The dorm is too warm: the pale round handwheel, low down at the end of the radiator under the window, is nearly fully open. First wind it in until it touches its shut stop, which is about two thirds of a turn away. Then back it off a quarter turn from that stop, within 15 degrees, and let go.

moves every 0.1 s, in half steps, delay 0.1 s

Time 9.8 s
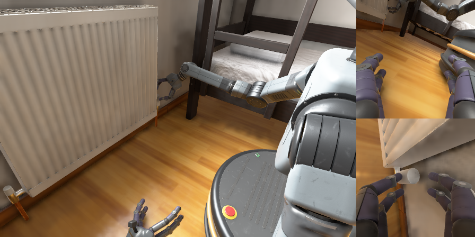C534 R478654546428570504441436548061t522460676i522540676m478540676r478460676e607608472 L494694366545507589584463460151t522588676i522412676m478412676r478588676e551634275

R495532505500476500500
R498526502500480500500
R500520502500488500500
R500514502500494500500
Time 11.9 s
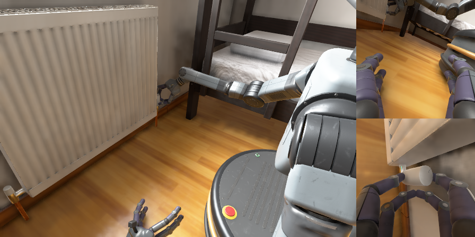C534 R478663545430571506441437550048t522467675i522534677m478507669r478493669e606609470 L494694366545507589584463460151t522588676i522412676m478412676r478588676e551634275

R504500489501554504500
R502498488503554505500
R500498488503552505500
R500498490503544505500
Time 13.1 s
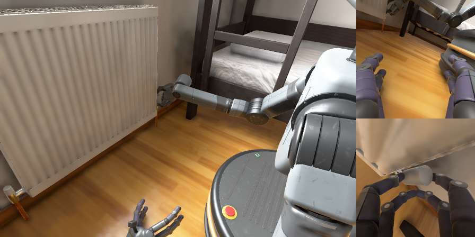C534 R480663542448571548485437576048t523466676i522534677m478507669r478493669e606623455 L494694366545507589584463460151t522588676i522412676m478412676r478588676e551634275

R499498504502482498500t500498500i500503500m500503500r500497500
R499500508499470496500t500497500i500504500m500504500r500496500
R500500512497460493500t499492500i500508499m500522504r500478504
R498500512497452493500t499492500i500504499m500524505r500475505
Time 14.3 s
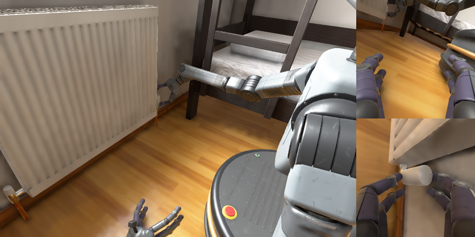C534 R476663546429570492433436537060t522460676i522540676m478538676r478461676e597600474 L494694366545507589584463460151t522588676i522412676m478412676r478588676e551634275

hold
hold
Rt500503500i500497500m500498500r500502500
Rt500511500i500489500m500489500r500511500
Rt500512500i500487500m500488500r500512500
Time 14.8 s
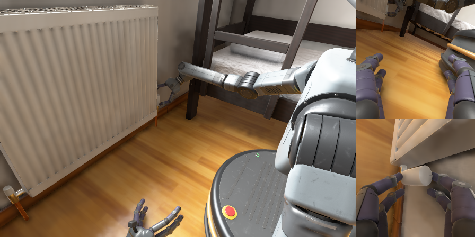C534 R476663546429569489432436535058t522461676i522539676m478538676r478461676e595598474 L494694366545507589584463460151t522588676i522412676m478412676r478588676e551634275

Rt500499499i500500499m500488500r500512500
Rt500498499m500488500r500512500
R498500500502502500500t500513497i500483496m500490497r500510497
R500498500502504500500t500524494i500469491m500480491r500520491
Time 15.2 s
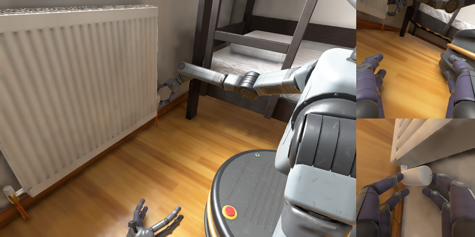C534 R476663546429570489432436535056t522462676i522537676m478524676r478476676e595598474 L494694366545507589584463460151t522588676i522412676m478412676r478588676e551634275

R502498500500508502500t500531490i500459485m500473485r500527485
R504500499500520502500m500479489r500521489
R505500495502532500500t500530490i500459484m500487494r500513494
R506500491502544502500r500512495e558566472
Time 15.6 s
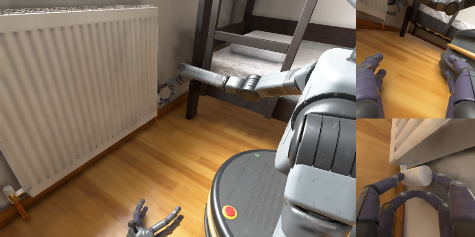C534 R477663546429570495434437541049t523465676i522534676m478507668r478493668e600602473 L494694366545507589584463460151t522588676i522412676m478412676r478588676e551634275

R508500489501550504500t499530490e546568458
R506500489501552504500e535560455
R504498489503554505500
R502498488503556505500
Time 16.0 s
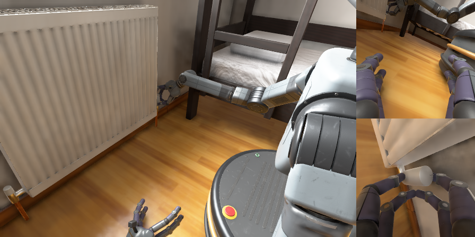C534 R478663544433571520452438562048t522468675i522535677m478507669r478493669e610615466 L494694366545507589584463460151t522588676i522412676m478412676r478588676e551633275

R502498488503554505500
R502498490503544505500
R501498494506534503500
R501496496506518503500
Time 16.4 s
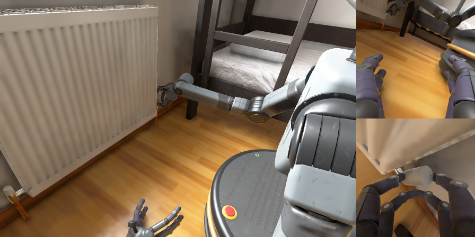C534 R480663542444571543479438575048t522468675i522535677m478507669r478493669e607623456 L494694366545507589584463460151t522588676i522412676m478412676r478588676e551634275

hold
R500496502504502503500
hold
hold
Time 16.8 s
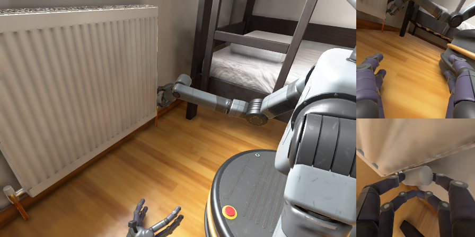C534 R480663542448571548485437576048t522468675i522535677m478507669r478493669e605624454 L494694366545507589584463460151t522588676i522412676m478412676r478588676e551634275

Rt500521494i500468489m500491496r500510496
R502498502506498501500t500507499i500489498m500497499r500503499
R502498502506496501500t500499500i500501500m500501500r500499500
R501498504504494501500t500498500i500502500m500502500r500498500
R499500506500482498500t500498500i500503500m500503500r500497500
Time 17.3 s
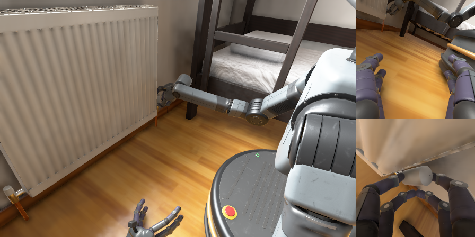C534 R480663542447570548484437576051t522465676i522536677m478508669r478492669e606624454 L494694366545507589584463460151t522588676i522412676m478412676r478588676e551634275

R501500508499470496500t500498500i500504500m500504500r500496500
R500502510497460495500t500492500i500507499m500521504r500478504
R497500514497452495500t499492500i500503499m500524506r500476506
R496500511499446496500i500499499m500521505r500479505
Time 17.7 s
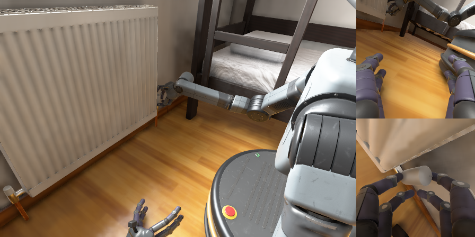C534 R479663544441572536468438571061t522460676i522540677m478516670r478484671e608620460 L494694366545507589584463460151t522588676i522412676m478412676r478588676e551634275

R496500511500444500500t500502500m500512502r500489502
R494502511499444504500t500505500m500506501r500494501
R492502509499446506500m500504501
R495500507497454506500t500503500e450436529
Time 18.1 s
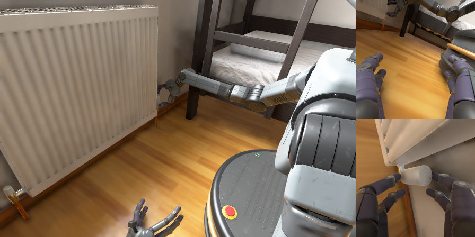C534 R478663545432572510442438552063t522458676i522540676m478537675r478463675e606610469 L494694366545507589584463460151t522588676i522412676m478412676r478588676e551634275

R495498507497462506500r500499500
R497496504499476504500r500499500
hold
hold
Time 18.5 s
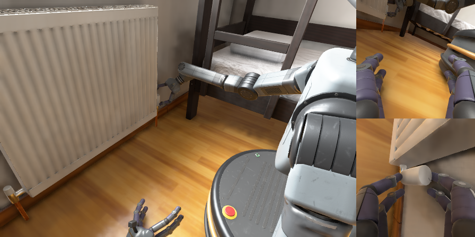C534 R476663546429569489432435535060t522460676i522540676m478539676r478461676e595598473 L494694366545507589584463460151t522588676i522412676m478412676r478588676e551633275

hold
Rt500503500i500497500m500497500r500502500
Rt500511500i500489500m500489500r500511500
Rt500501500i500488500m500488500r500512500
R500500500500502500500t500499500i500501500m500487500r500512500
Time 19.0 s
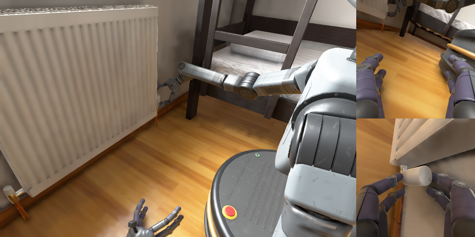C534 R476663546429569489432436535055t522463676i522537676m478535676r478464676e595598473 L494694366545507589584463460151t522588676i522412676m478412676r478588676e551633275

Rm500488500r500512500
R500502500500502500500t500509498i500490497m500494498r500505498
R500500500500504500500t500518496i500474493m500484493r500515494
R502500500500506500500t500527492i500462487m500475487r500525488
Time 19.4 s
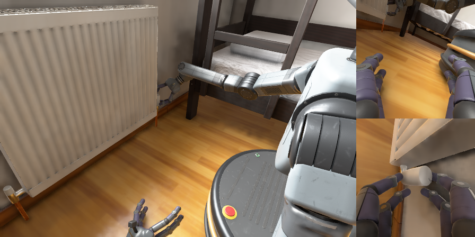C534 R476663546429570490432436536055t522462676i522536676m478521676r478479675e595599473 L494694366545507589584463460151t522588676i522412676m478412676r478588676e551633275

R504500499500518500500t500528491i500461485m500476487r500525488
R507500497502534500500t500529490i500459484m500484492r500517492
R509500494502546502500t500529491m500486494r500514493
R508500491501552504500t500528491
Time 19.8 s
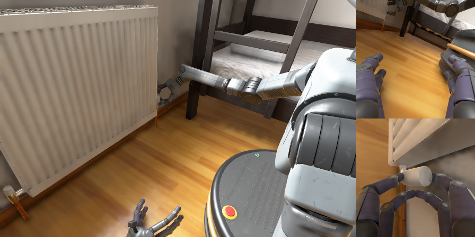C534 R477663545429571497435437543049t522465675i522534676m478506668r478492669e603605472 L494694366545507589584463460151t522588676i522412676m478412676r478588676e551633275

R508500489501554504500i500459484
R506500487503554505500
R504500487504552503500
R502498488504552503500
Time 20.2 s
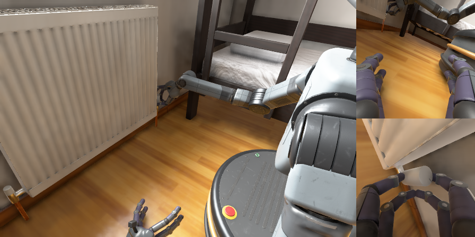C534 R479663544435571527459437566048t522467675i522534676m478506669r478492669e611616465 L493694366545507589584463460151t522588676i522412676m478412676r478588676e551633275

R502498490505546505500
R501498492505534505500t500523493i500462486m500489495r500511495
R501498496504518503500t500524493i500460484m500488494r500513494
Rt500525492i500458483m500486493r500515493
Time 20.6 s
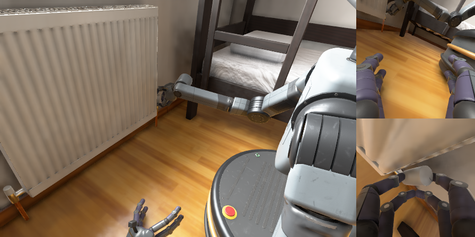C534 R480663542446571545481437575048t522467675i522534677m478506669r478492669e607622457 L494694366545507589584463460151t522588676i522412676m478412676r478588676e551633275

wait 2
Rt500513497i500477494m500493497r500507497
Rt499500500i500499500m500499500r500501500
R500498502504498503500t500499500i500501500m500501500r500499500
R499498504504492501500t500498500i500502500m500502500r500498500
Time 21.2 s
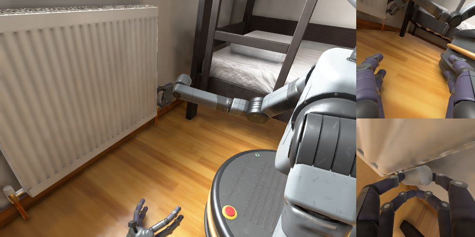C534 R480663542448571548485437576050t523466675i522535677m478507670r478492670e607622456 L494694366545507589584463460151t522588676i522412676m478412676r478588676e551633275

R501500506502482498500t500497500i500503500m500503500r500497500
R501500508499470496500t500493500i500507499m500514502r500486502
R498500510497458495500t500491500m500525505r500476504
R496498511497452495500i500501499m500524505r500477504
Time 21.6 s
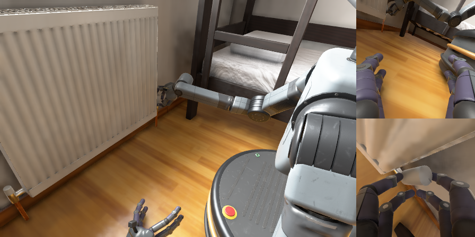C534 R480663543444571543477437574057t523462675i522538677m478510670r478489670e609621460 L494694366545507589584463460151t522588676i522412676m478412676r478588676e551633275

R496500511499448496500t500500501i500498499m500517503r500484503
R496500511498446500500t500505501
R494500511497444504500t500506500m500504501r500496501
R492500511499446506500i500499500
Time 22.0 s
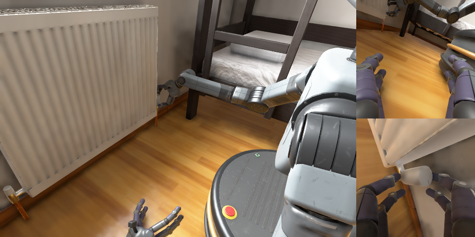C534 R478663545434573517447438558064t523457676i522540676m478537675r478463675e608612469 L493694366545507589584463460151t522588676i522412676m478412676r478588676e551633275

R492498509499454506500m500502500e448440527
R493498505499462506500m500501500
R497496504499476504500t499500500
hold
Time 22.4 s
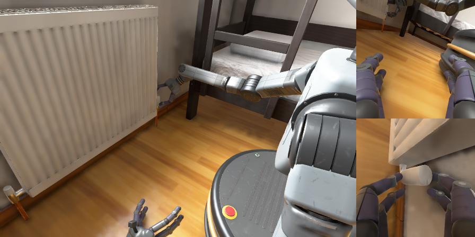C534 R476663546429570492433436537060t523460676i522540676m478539676r478462676e598600474 L494694366545507589584463460151t522588676i522412676m478412676r478588676e551634275

Rt499501500
hold
Rt500502500i500498500m500498500r500502500
Rt501500500i500489500m500489500r500511500
Ri500488500m500488500r500512500
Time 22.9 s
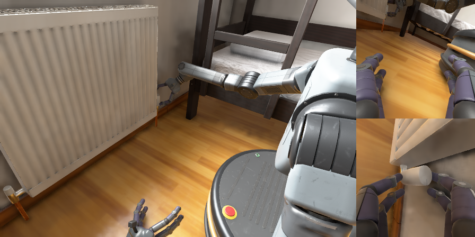C534 R476663546429569489432436535060t522461676i522539676m478539676r478462676e596598474 L494694366545507589584463460151t522588676i522412676m478412676r478588676e551634275

Ri500501500m500488500r500512500
Rm500488500r500512500
R502502498500502500500t500508499i500487497m500492498r500508498
Rt500517496i500471492m500482492r500518492
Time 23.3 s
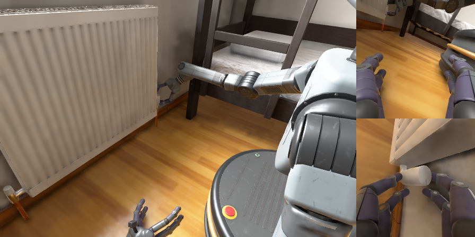C534 R476663546429569489432436535058t523460676i522537676m478524676r478476676e595598474 L494694366545507589584463460151t522588676i522412676m478412676r478588676e551634275

R500500500500502500500t500525493i500460486m500473486r500527486
R502500498500506500500t500524493i500461485
R504502499500516500500t499528492i500458484m500484493r500516493
R507502495500530502500
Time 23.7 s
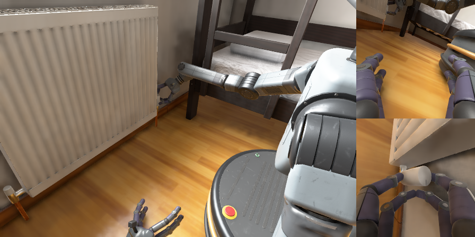C534 R476662546429570491432436537049t523464675i522533676m478507668r478493668e597599474 L493694366545507589584463460151t522588676i522412676m478412676r478588676e551634275

R510504492502542502500i500459484e567566478
R510504490502550502500t500526492e555568463
R508502489502554502500e540562459
R506502489503554505500e526554456
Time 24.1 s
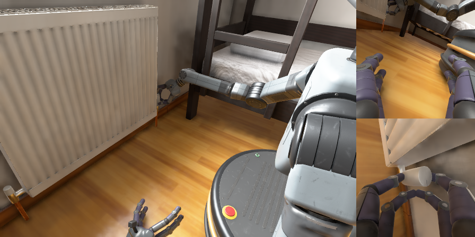C534 R478663545430571508442437553048t522466675i522533676m478507669r478493669e608611470 L494694366545507589584463460151t522588676i522412676m478412676r478588676e551633275

R506502487503554505500
R504502487504554503500
R502500488506546503500
R504500491506536503500
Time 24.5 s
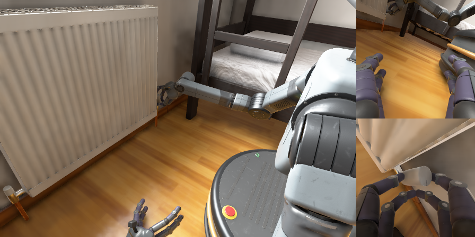C534 R479663543441571538472437573048t523466675i522533676m478507669r478493669e609620460 L494694366545507589584463460151t522588676i522412676m478412676r478588676e551634275

R503500494504522503500
hold
hold
R500500500500500500500
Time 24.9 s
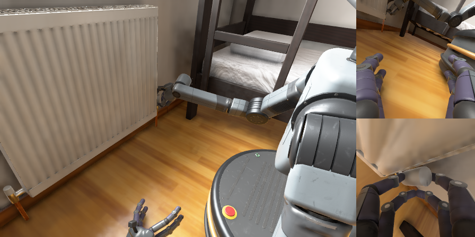C534 R479663542448571548485437576047t522467675i522534677m478507669r478493669e606623455 L494694366545507589584463460151t522588676i522412676m478412676r478588676e551633275

Rt500522493i500457482
hold
hold
R500500500500500500500
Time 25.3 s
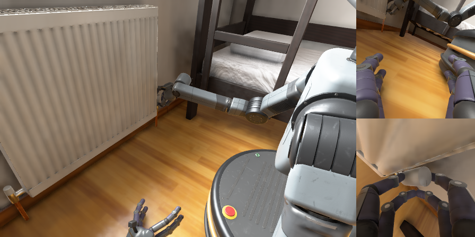C534 R479662542448572547484438577047t522467675i522533677m478507669r478493669e605622456 L494694366545507589584463460151t522588676i522412676m478412676r478588676e551633275

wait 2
Rm500486492r500514492
Rm500488492r500512492
R502502498504500501500t500513497i500475492m500493496r500506496
R504502499508500503500t500501500i500497500m500501500r500498500
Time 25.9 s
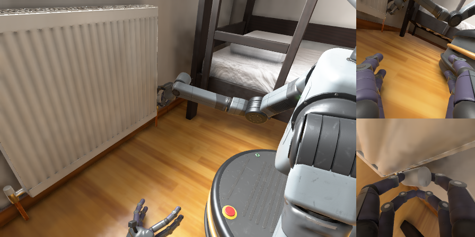C534 R479662542448572546484439578046t522467675i522532677m478507669r478493669e605622456 L494694366545507589584463460151t522588676i522412676m478412676r478588676e551633275

R504502499509500504500t500499500i500501500m500504501r500496501
R504502501506498501500t500497500i500501500m500505501r500495501
R501502504502490498500t500496500i500501499m500505501r500495501
R501500508500476498500t500492500i500503498m500513502r500488502
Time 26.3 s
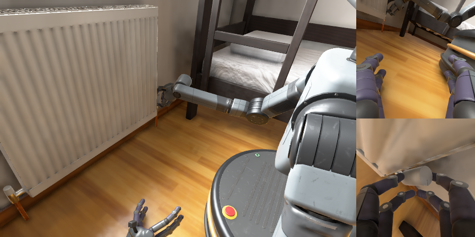C534 R480663542447570547483437575053t523464675i522537678m478511670r478489670e607623455 L493694366545507589584463460151t522588676i522412676m478412676r478588676e551633275

R500498510499464496500t500490501i500505499m500523505r500477505
R498496512497456493500t500494501i500504499m500522505r500478505
R496496513497450495500t500500501i500500499m500516503r500484503
R496498513498448498500t499505500m500508501r500492501
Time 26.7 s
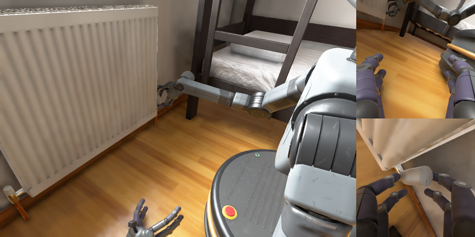C534 R479663544439573530460438568066t523455676i522541676m478534675r478466675e609618462 L494694366545507589584463460151t522588676i522412676m478412676r478588676e551634275

R496498513498446502500i500499500m500504501
R494498511497446504500t500503500
R494496511499450506500e456440531
R492496509499458508500i500499500e445440522
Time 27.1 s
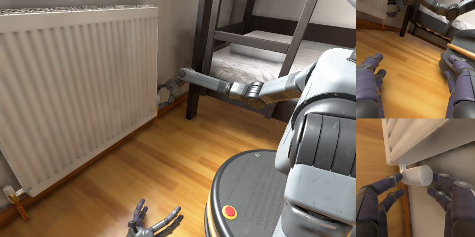C534 R477663545431572503438438547060t522460676i522540676m478540676r478461675e605608471 L494694366545507589584463460151t522588676i522412676m478412676r478588676e551633275

R495496507499468506500e445446512
R498498502500482502500
R500498500
hold
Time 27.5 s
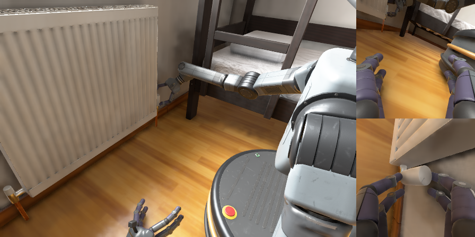C534 R476663546429569489432436535060t522460676i522539676m478540676r478461675e595598474 L494694366545507589584463460151t522588676i522412676m478412676r478588676e551633275

hold
Rt500506500i500494500m500494500r500505501
Rt500512500i500488500m500488500r500511501
Rt500499500i500493500m500488500r500512500
Ri500501500m500488500r500513500
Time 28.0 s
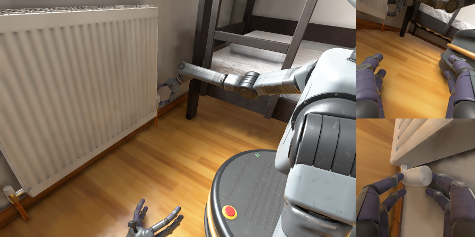C534 R477663546429570489432436535054t522463677i522537677m478532676r478468676e595598474 L494694366545507589584463460151t522588676i522412676m478412676r478588676e551633275

R498500500500502500500t500503499i500497499m500496500r500504500
Rt500515497i500484496m500489496r500511496
R502500500500504502500t500524494i500470491m500478490r500522490
R502500500500508502500t500529491i500461486m500470486r500530486
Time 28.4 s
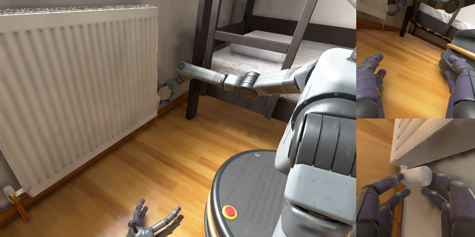C534 R476663546429570490432436536052t523464676i522535676m478520674r478481674e595598474 L493694366545507589584463460151t522588676i522412676m478412676r478588676e551633275

R504500499502522500500i500462485m500479490r500521490
R507500495502536500500t499529491i500460485m500486494
R508500491502546502500r500513494e560568470
R508500491501552504500e546568458
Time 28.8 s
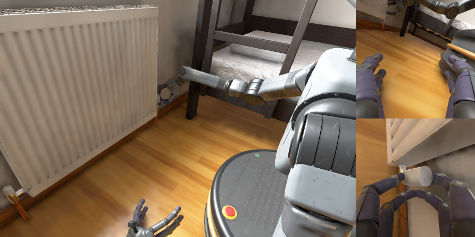C534 R477663545430571504439437548049t522466675i522534676m478507669r478493668e604605473 L494694366545507589584463460151t522588676i522412676m478412676r478588676e551633275

R506500489501554504500e533560455
R506500489503556505500
R504498489503554505500
R504498491503546505500
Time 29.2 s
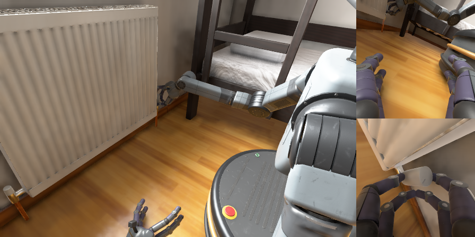C534 R479663543437571531463437569049t522467675i522535676m478507669r478493669e610618464 L494694366545507589584463460151t522588676i522412676m478412676r478588676e551634275

R503498492506536503500
R501498494506528503500
R501498496504522503500
R503498496504518501500
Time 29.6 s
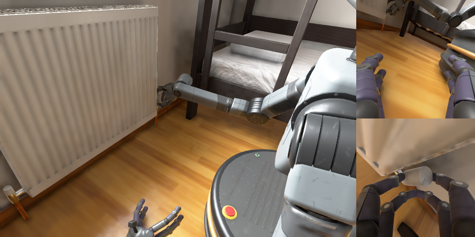C534 R479663542446571546483437576048t522467675i522535676m478507669r478493669e606623456 L494694366545507589584463460151t522588676i522412676m478412676r478588676e551634275

R502498498506514501500
hold
hold
R500500500500500500500
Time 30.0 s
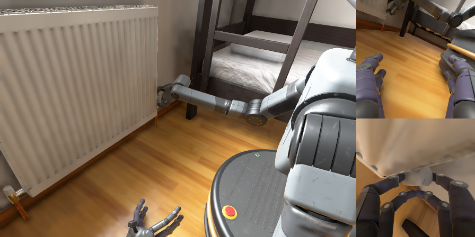C534 R479663542450571550489437577048t522467675i522535677m478507669r478493669e604624453 L494694366545507589584463460151t522588676i522412676m478412676r478588676e551634275

hold
Rt500526491i499459483
hold
R500500500500500500500
hold
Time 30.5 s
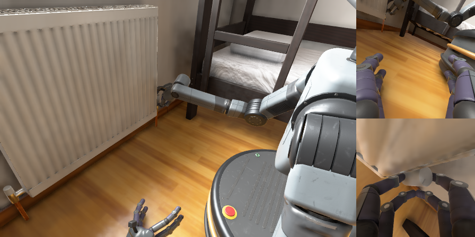C534 R479663542450571549488438578048t522467675i522535676m478507669r478493669e603623453 L494694366545507589584463460151t522588676i522412676m478412676r478588676e551634275

hold
Rm500488493r500512493
Ri500460484
R502500500506500501500t500513497i500478494m500495497r500505497
R504500501508500501500t500499500i500499500m500502500r500498500
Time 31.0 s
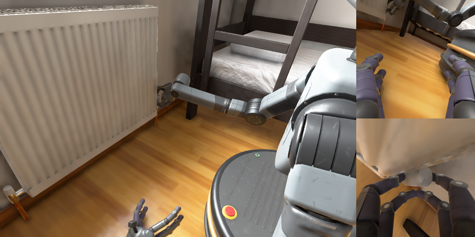C534 R479663542450572548488439579047t522468675i522534676m478507669r478493669e603623453 L493694366545507589584463460151t522588676i522412676m478412676r478588676e551634275

R504500503508498501500t500499500i500501500m500504501r500496501
R504500503506496501500t500498500i500501500m500505501r500495501
R501500504504488501500t500497500i500502499m500505500r500495500
R501500508500474498500t500492500i500506499m500514503r500486503
